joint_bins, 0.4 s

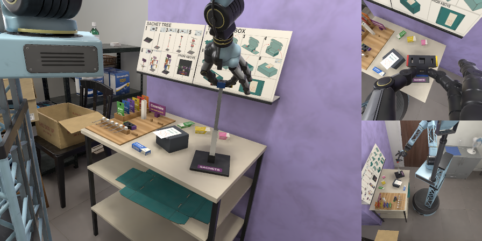R joints 58 44 54 136 44 -1 -25, 598 33 369, 38 45 -81, 79 -62 2, 23, tips 0 -23 175, 30 97 176, 0 23 177, -30 95 176. Torso joints 731. Base. Camera 111 -694 552, 39 84 -37, 92 -39 7

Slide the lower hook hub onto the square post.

128 141 127 127 123 118 125 14 128 128 128 128 128 128 128 128 128 128 128 128 128 128 128 128
